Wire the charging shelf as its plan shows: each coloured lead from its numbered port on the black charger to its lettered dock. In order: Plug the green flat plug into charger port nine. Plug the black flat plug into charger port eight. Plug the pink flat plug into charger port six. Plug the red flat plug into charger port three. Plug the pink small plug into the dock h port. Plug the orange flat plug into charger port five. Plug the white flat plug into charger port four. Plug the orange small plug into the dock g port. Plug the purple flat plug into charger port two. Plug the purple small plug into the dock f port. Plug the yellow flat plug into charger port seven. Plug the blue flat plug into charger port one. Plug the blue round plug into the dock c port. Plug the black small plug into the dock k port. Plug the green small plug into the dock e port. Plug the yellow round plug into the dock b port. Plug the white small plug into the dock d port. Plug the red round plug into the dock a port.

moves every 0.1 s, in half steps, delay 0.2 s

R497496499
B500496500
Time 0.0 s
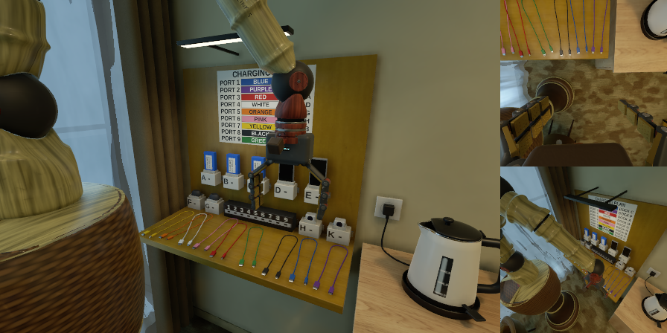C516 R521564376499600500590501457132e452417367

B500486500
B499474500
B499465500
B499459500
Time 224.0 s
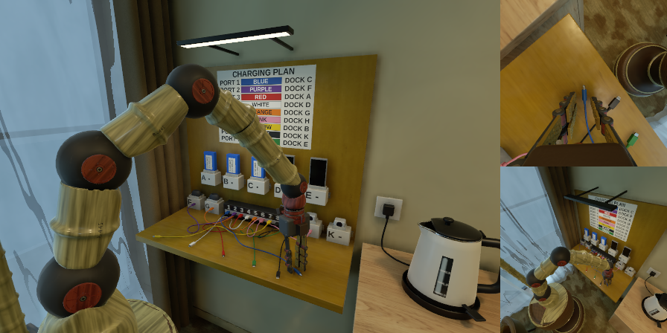C516 R539636425505600494412501452021e471498382

hold
hold
hold
hold
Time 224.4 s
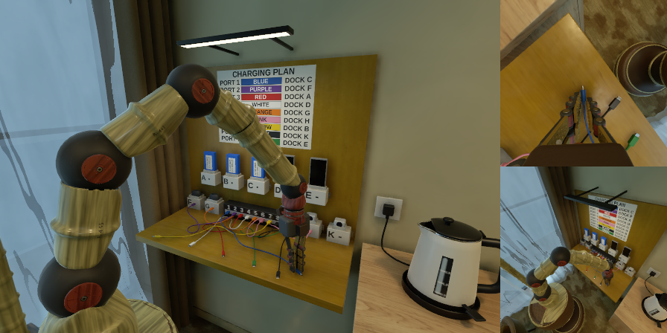C516 R538636424505600494412502452010e470498382

hold
R497496499500500500500
hold
hold
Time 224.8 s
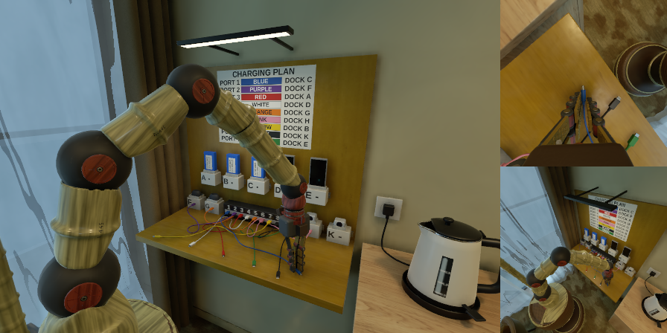C516 R538636424505600494412502452009e470498382

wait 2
R497468499
R496438500500498500500
R487420513500484500500
R476424525500468500500
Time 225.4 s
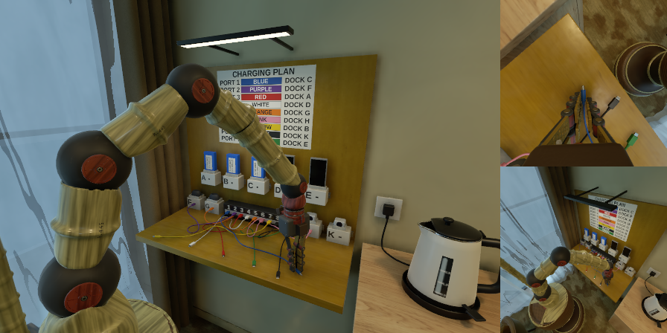C516 R538632424505600494412502452009e468495380

R466440540500454500500
R460456549498444501500
R457468548498440501500
R457466548500438500500
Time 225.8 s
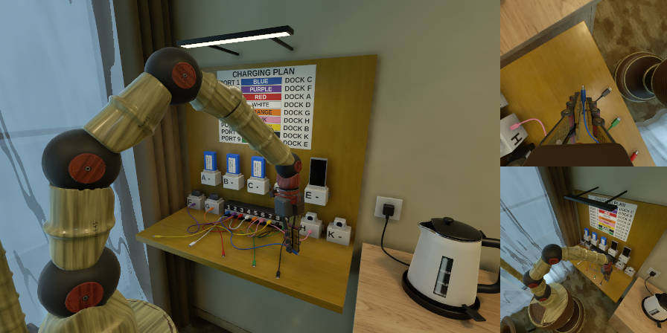C516 R534619429506600496424502435009e461491379

R456466549500438500500
R456466549500438500500
R457466551500438500500
R457466551498440501500
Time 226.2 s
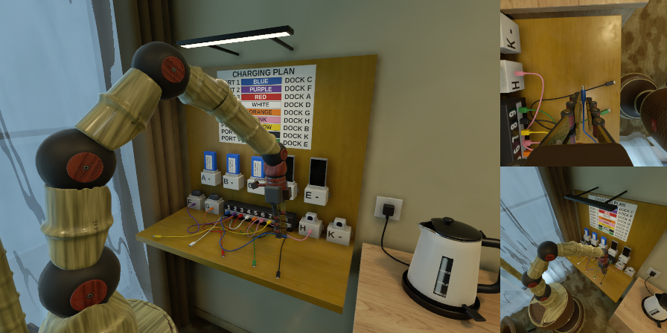C516 R525612440508600498462501408009e455488380

R456468549498440501500
R457468548501438502500
R457466548501438502500
R458466550500438500500
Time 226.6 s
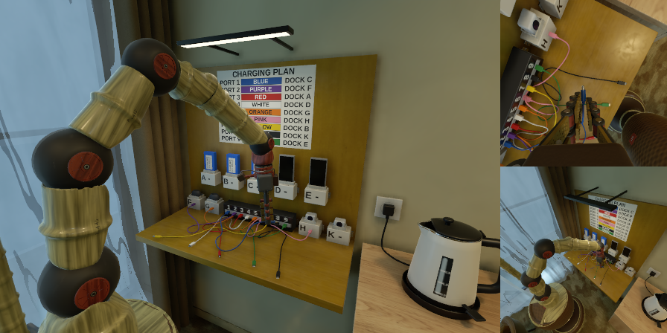C516 R514605453508600501513500401009e449486381

R457466551500438500500
R457466548500440500500
R458466550500440500500
R459468552500440500500
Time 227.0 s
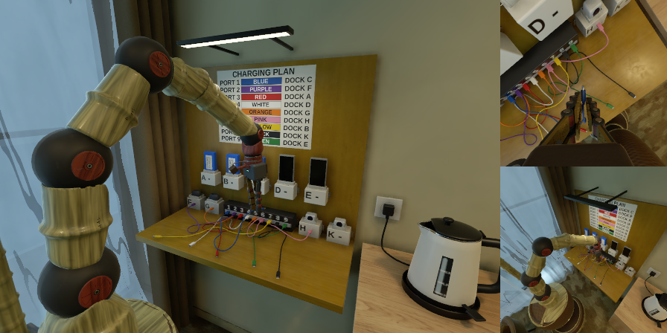C516 R506599463507600504552500414009e447485383

R473474562500446500500
R489478573501456502500
R509488575501474502500
R523496566502488499500
